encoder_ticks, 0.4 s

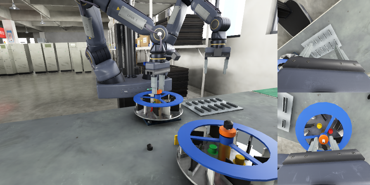R joints -12 48 32 104 -48 59 -138, 390 23 122, 0 -1 -100, 50 -87 1, 39. L joints 25 5 2 117 -24 52 -47, 332 367 171, 0 0 -100, 62 78 0, 77. Torso joints 526. Base. Camera 975 -228 296, -92 26 -28, 28 96 -3
1908,2591,2408,3226,1508,2714,478,39,2333,2109,2074,3384,1776,2637,1510,77,526,0,0,2048

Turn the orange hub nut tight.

1936,2606,2450,3223,1478,2737,353,0,2333,2108,2074,3383,1776,2639,1510,77,526,0,0,2048
